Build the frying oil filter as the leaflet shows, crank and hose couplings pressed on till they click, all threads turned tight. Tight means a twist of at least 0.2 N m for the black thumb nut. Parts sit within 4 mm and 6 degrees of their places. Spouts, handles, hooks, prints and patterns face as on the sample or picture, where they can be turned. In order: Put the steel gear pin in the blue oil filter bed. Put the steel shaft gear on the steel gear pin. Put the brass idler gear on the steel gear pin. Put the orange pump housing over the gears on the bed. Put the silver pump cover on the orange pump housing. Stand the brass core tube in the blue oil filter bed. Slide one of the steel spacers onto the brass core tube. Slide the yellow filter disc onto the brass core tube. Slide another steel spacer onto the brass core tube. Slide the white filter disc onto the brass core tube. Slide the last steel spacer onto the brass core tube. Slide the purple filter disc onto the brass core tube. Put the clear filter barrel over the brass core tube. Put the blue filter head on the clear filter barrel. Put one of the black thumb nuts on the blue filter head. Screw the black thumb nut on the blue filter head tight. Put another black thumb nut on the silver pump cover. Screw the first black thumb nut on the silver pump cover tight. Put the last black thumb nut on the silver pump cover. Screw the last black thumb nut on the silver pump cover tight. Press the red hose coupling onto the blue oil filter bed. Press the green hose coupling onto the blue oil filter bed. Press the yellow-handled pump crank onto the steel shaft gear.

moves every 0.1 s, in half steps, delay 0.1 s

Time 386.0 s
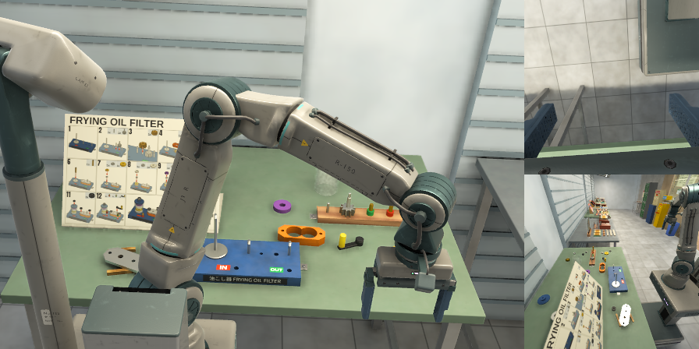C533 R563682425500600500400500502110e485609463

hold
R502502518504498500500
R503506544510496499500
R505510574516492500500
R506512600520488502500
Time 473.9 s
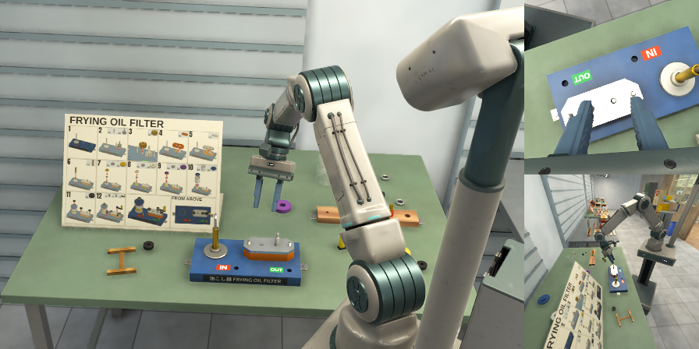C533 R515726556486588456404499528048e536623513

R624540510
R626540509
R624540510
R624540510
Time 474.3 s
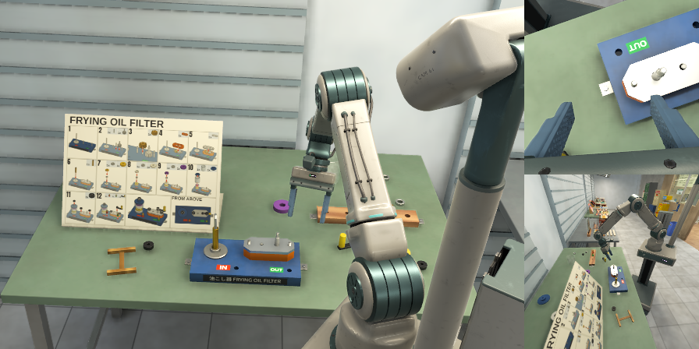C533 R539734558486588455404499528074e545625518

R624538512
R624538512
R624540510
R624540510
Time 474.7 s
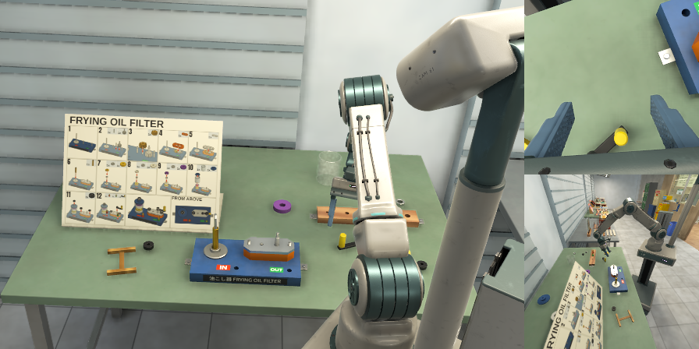C533 R566742561486588455404499528074e557632524

R622540510
R616538511500500498500
R606536510
R573536505
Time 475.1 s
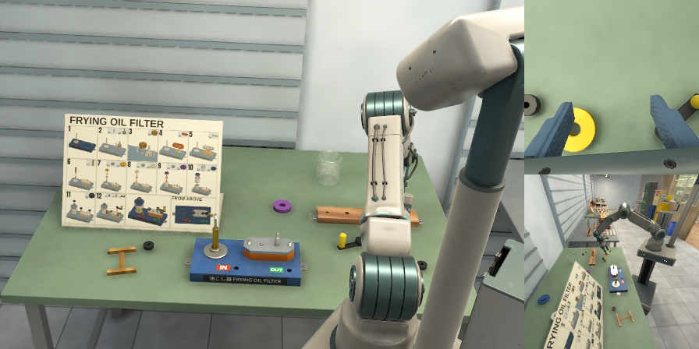C533 R593751563486588455404500529074e572642529

R538536502500500500500
R512522501
hold
R498500500
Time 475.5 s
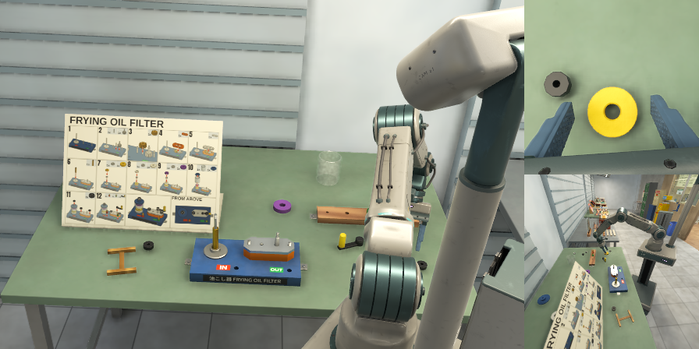C533 R604758564486588455404500529074e578650531

hold
hold
hold
R500514498
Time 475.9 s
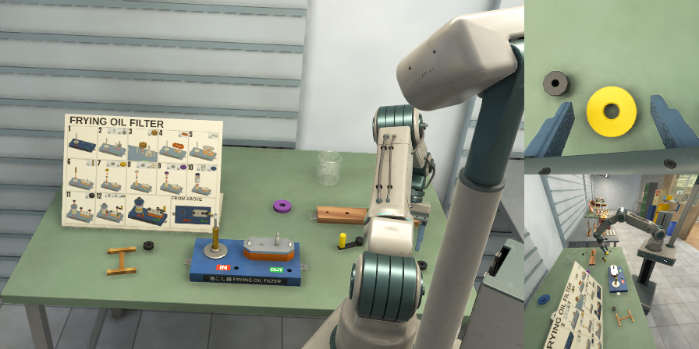C533 R604758564486588455404500529074e578650531

R502528498
R502532500
R500524500
R500514498
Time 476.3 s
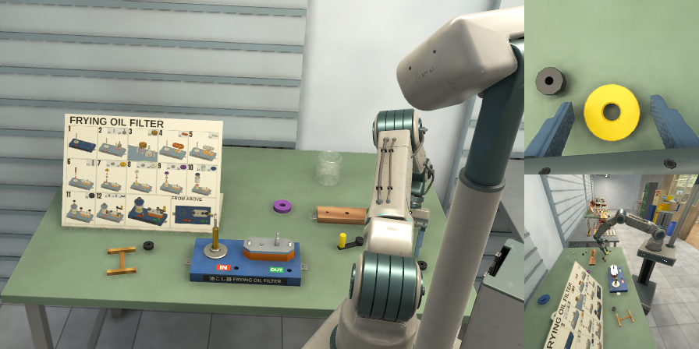C533 R604764563486588455404500529074e579654533

R500504500
hold
hold
R500500500500500500476
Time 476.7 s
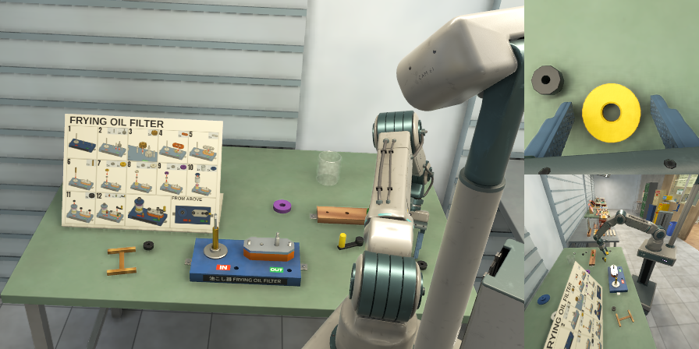C533 R604765563486588455404500529074e579655533

hold
hold
hold
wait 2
R494472499
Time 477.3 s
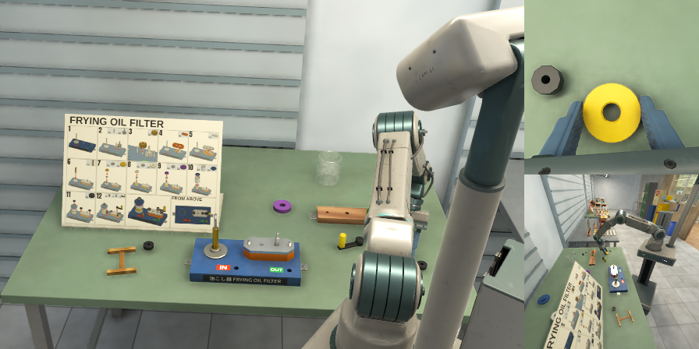C533 R604765564486588455404500529053e579655533

R482442498
R455426495
R427424493
R405430493
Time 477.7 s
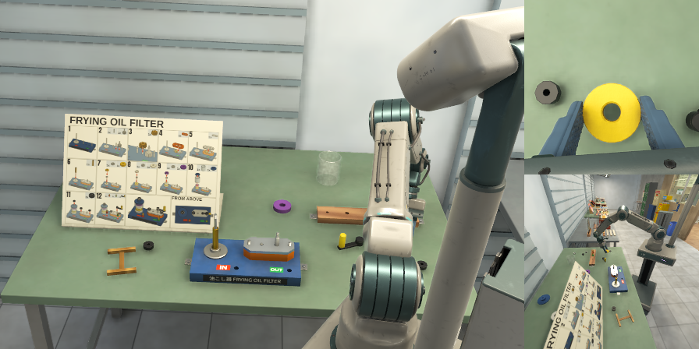C533 R595750563487589456404500529053e572642529

R392442493
R386454491
R384460489
R384462489
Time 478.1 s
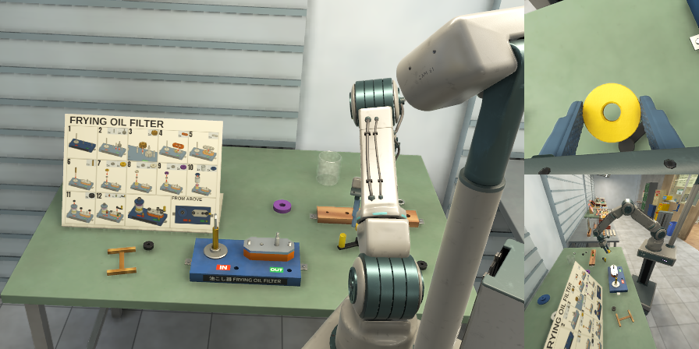C533 R573740561487588455404500528053e562633525

R384462489
R382464492
R382464492
R384464489
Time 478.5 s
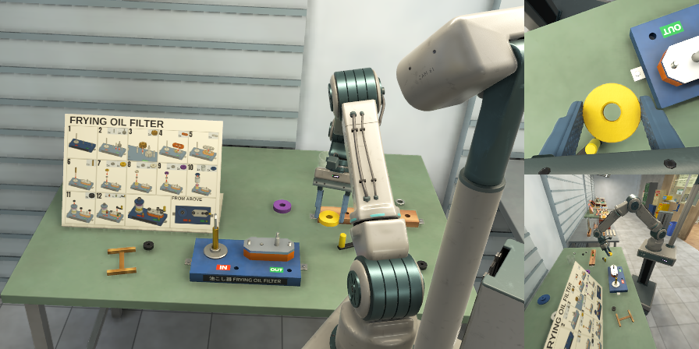C533 R548732559487588455404500528053e550625519

R384464489
R384464491
R382464492
R382466492
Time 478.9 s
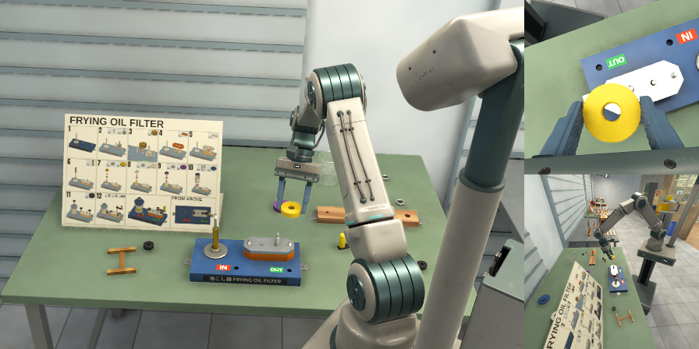C533 R522724557487588455404500528053e539621513

R384466489
R382470490
R380478490
R384498491
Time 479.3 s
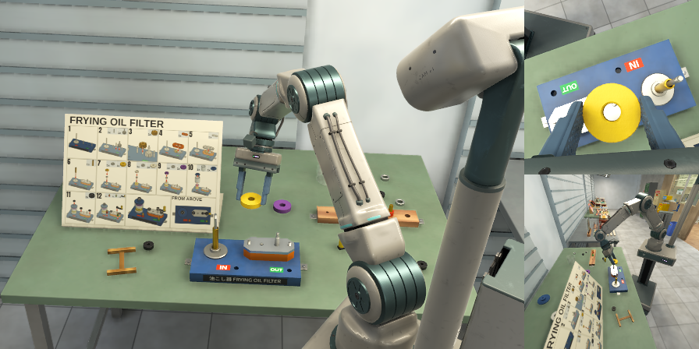C533 R493717554487588455404500528053e527622509

R396516492
R431534494
R467542496
R490528499
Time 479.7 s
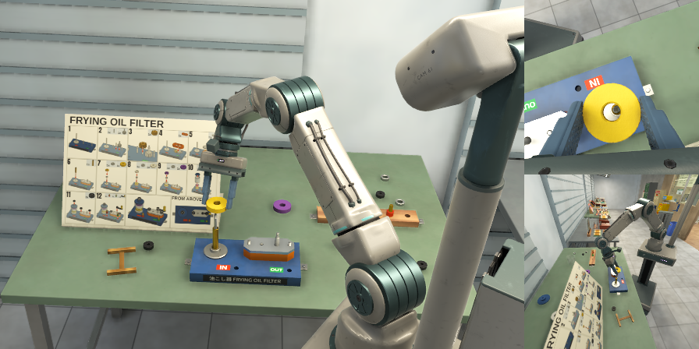C533 R477723553487588455404500528053e519629510

hold
R500500500502500500500
hold
hold
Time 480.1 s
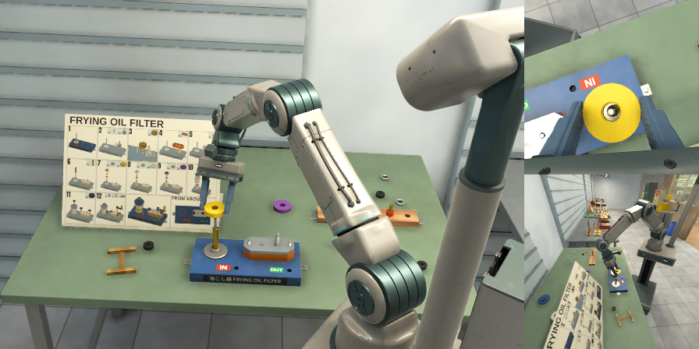C533 R476724553486588455404500528053e518629510

R502502500
R502506500
R502516502
R500530500
R500548500
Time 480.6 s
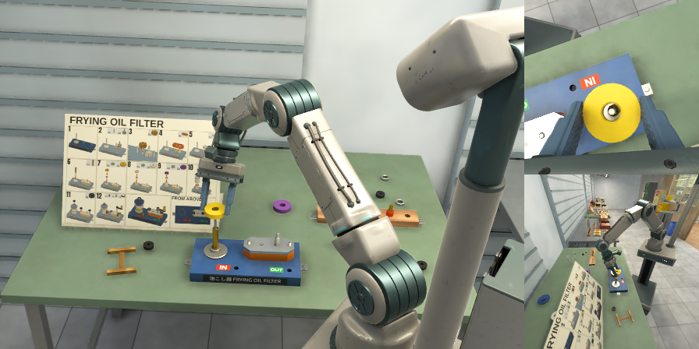C533 R477726553486588455404500528053e518630511

R500556500
R500550500
R500534500
R502518500
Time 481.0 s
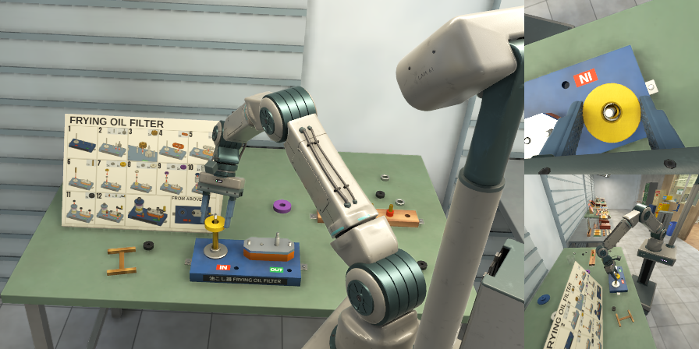C533 R476738553486588455404500528053e516637514

hold
hold
hold
R500518500
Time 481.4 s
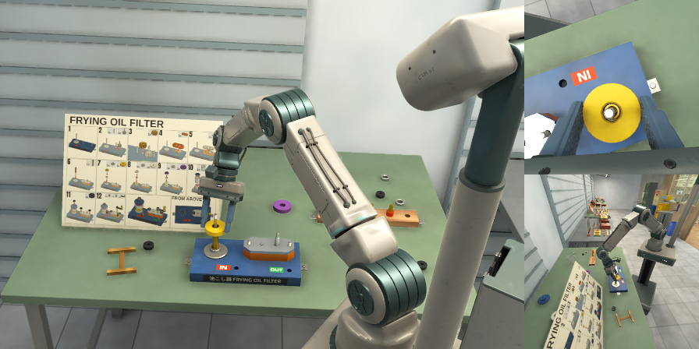C533 R477739553486588455404500529053e516637515

R500538500
R500552500
R500554500
R502546500
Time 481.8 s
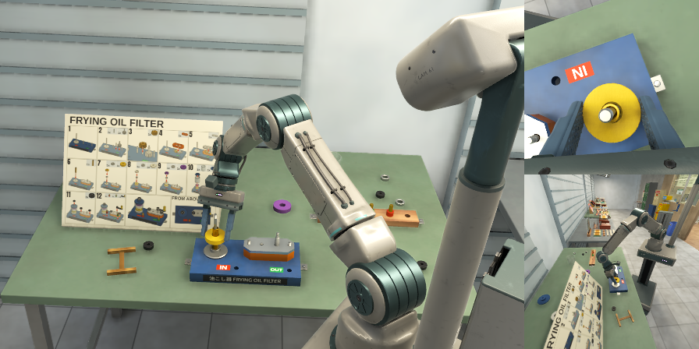C533 R476749553486588455404500528053e515643517

R502532502
R500516502
R500506500500500500510
R500504498500500500509
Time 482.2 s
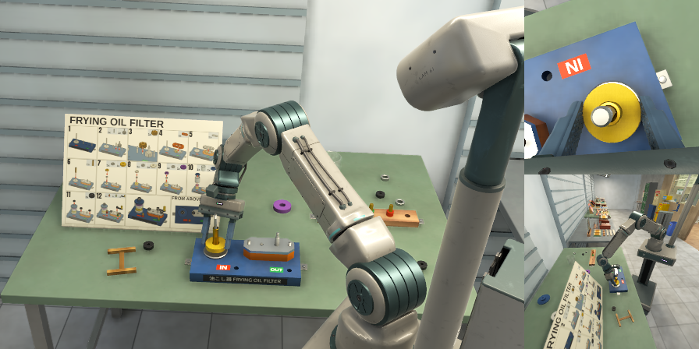C533 R477753553486588455404500529063e514646519

hold
hold
R500498500
hold
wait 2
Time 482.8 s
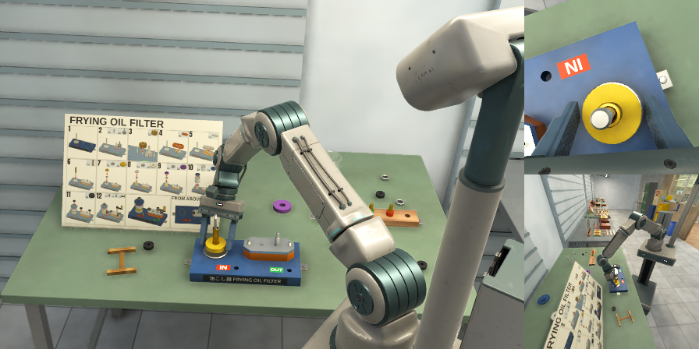C533 R477754553486588455404499529062e514646519

hold
R500470502502500500500
R502438504506498499500
R516410514512494497500
R534400528517490494486
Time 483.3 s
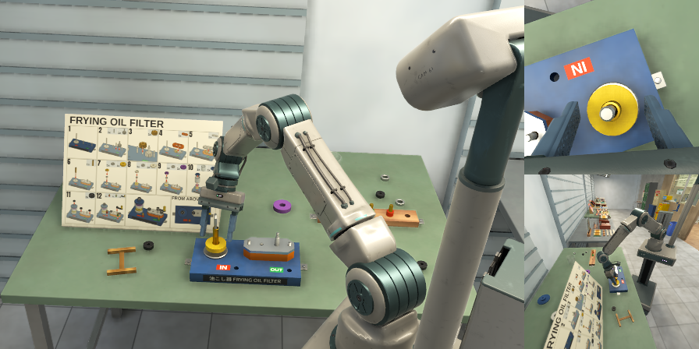C533 R478742554488591459404499527062e516637515

R558414550521490493500
R580440567522490495500
R596474579520488496500e529486505
R601498585522488495500
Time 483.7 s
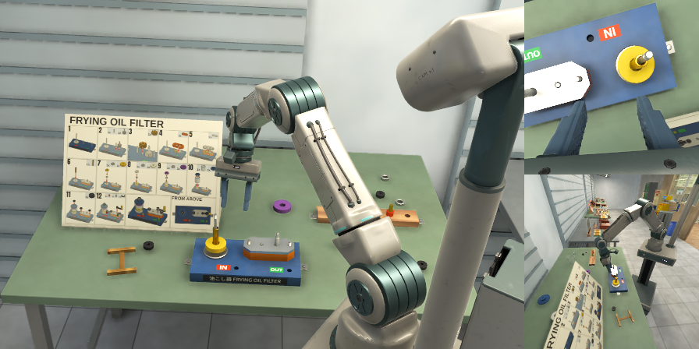C533 R491728566493596472402499520048e521628511

R598514583522488495500
R598522581522490497500
R600530581524490497500
R602532577524488497500
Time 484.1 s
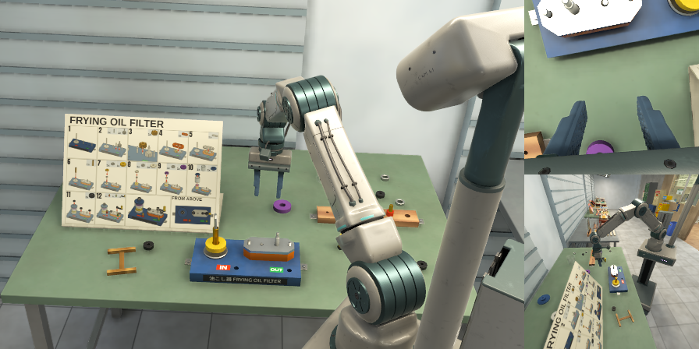C533 R516733586498599490401499510048e530631517

R603532572524488497500
R607530568522490497500
R608530564522490499500
R608530560524490499500
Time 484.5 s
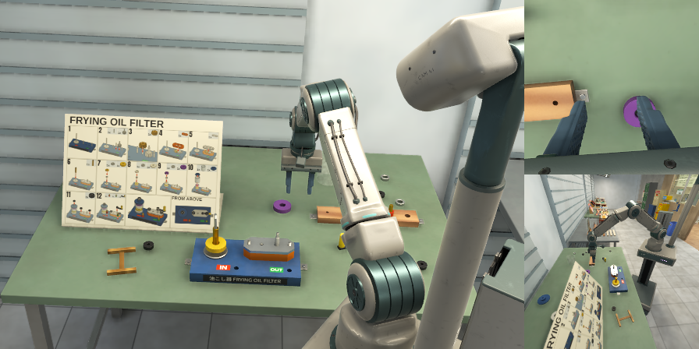C533 R540740601500600507400500502048e541634523

R611530553524490499500
R611530549522488501500
R614530547522488501500
R616530543522490501500
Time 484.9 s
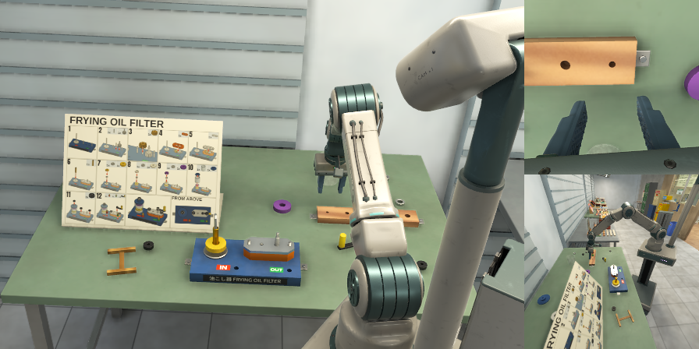C533 R564746613498597524400500493048e557639528

R615528539523490503500
R617528535525490503500
R617528533525490503500
R615528533523488503500
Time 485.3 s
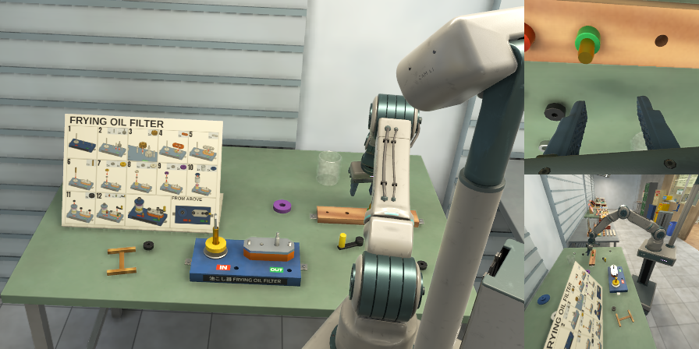C533 R587752620495592538401500487048e574643529

R613528533521488504500
R606526530521490504500
R583520522519492504500
R558514515512494503500
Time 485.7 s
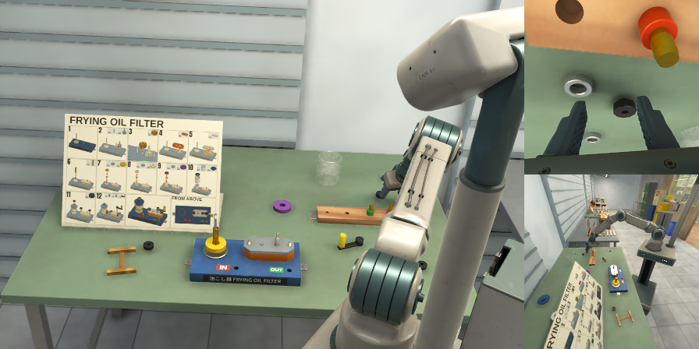C533 R613758627488584552402500478048e603659526

R529506509506498501500
hold
hold
R498500500
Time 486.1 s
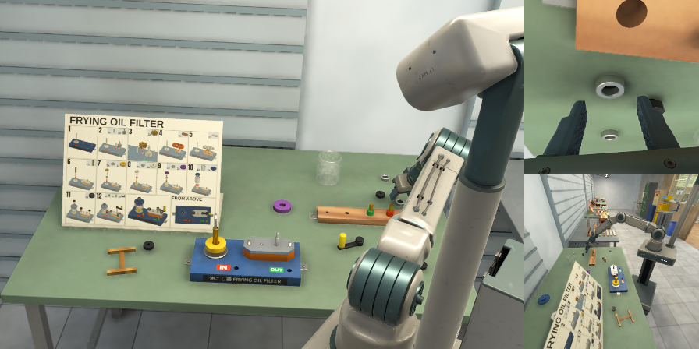C533 R617759628488583554403500477048e606662525

R498504502
R498522504
R499538506
R499530506500498500500
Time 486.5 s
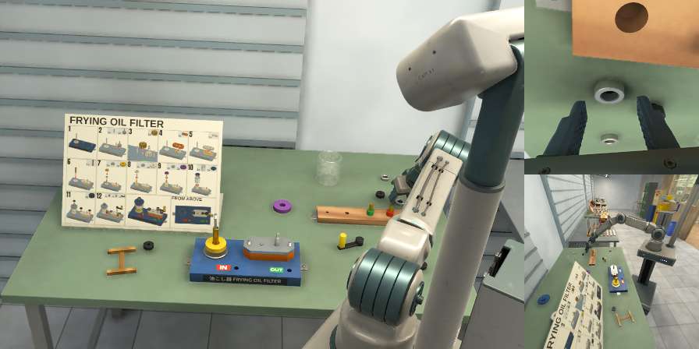C533 R617762629488583554403500477048e606664525

hold
hold
hold
R500506500500502500473
hold
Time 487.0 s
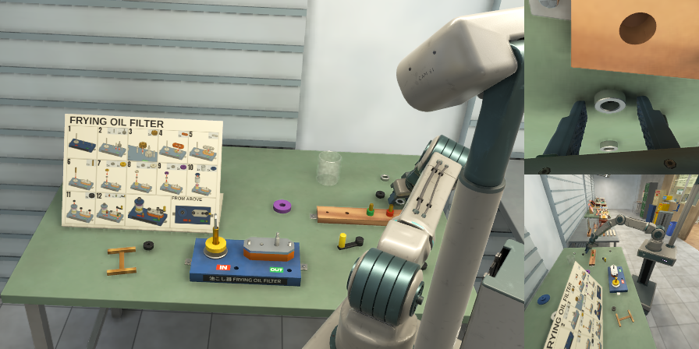C533 R617764629487583554403500476048e606667526

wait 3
R498506500500500500494
hold
hold
R498476502500502500500
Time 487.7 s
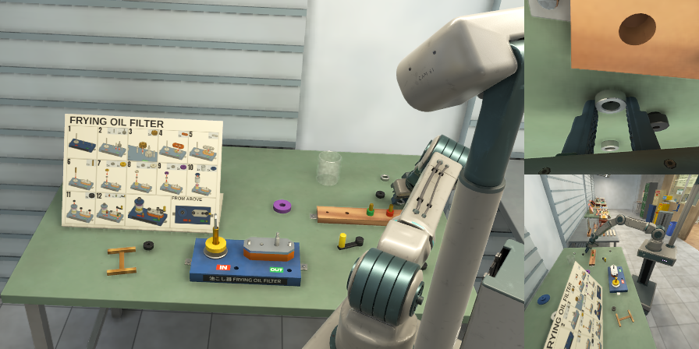C533 R617764629487583555403500477027e606667526

R492442501500506500500
R478406501500510500500
R457392497500512500500
R431398498500514500500
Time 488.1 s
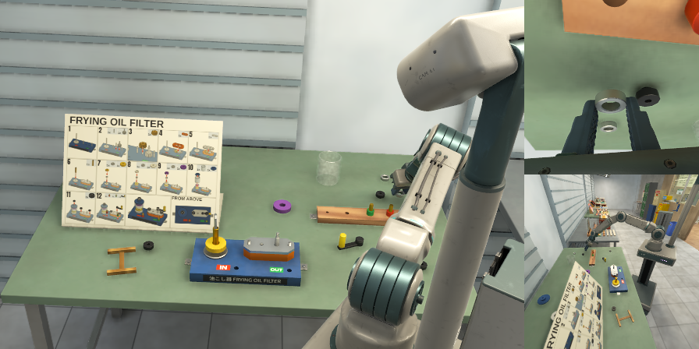C533 R613749629490583556402500482027e600651524

R411416496498516498500
R395434494498516498500
R385448495500516500500
R380462494500516500500
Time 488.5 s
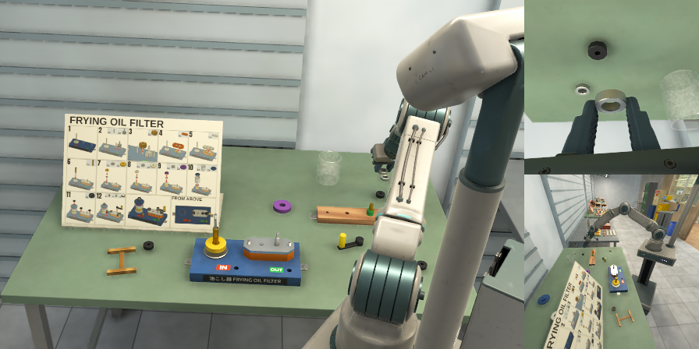C533 R596734629496583556400500492027e585637523

R378470494500514500500
R376476492500514500500
R378478488500516498500
R377480478500516498500
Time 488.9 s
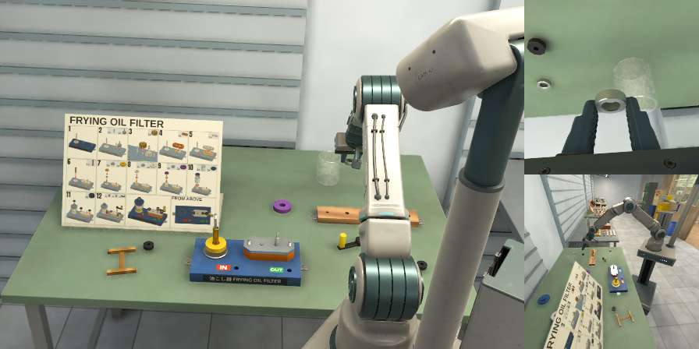C533 R566726627502583556400499505027e552628521

R378480470502514500500
R383480461502514500500
R386480453500516500500
R387480443500516500500
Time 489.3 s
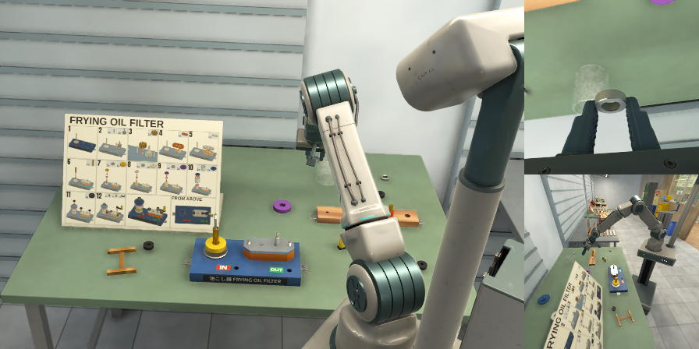C533 R543723621508583556401499515027e533626515

R392480434500514498500
R399478425500514498500
R404480417500516500500
R411482410500516500500
